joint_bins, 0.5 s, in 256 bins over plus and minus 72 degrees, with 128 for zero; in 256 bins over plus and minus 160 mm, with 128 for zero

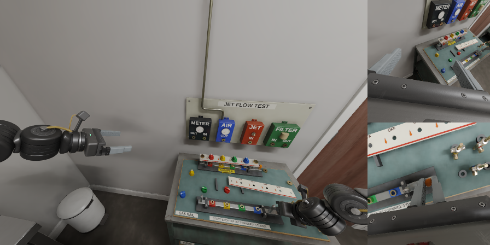R joints 78 88 -120 134 -39 -49 -42, 321 -481 82, 39 -16 -91, -37 -93 0, 14. L joints 63 54 -37 125 -64 -4 -82, 535 181 387, 48 -73 -49, -83 -56 1, 110. Torso joints 797. Base. Camera 138 -12 713, 83 -11 -55, -14 -99 0

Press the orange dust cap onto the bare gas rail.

126 127 127 126 134 127 124 21 128 127 128 127 128 128 128 255 128 128 128 128
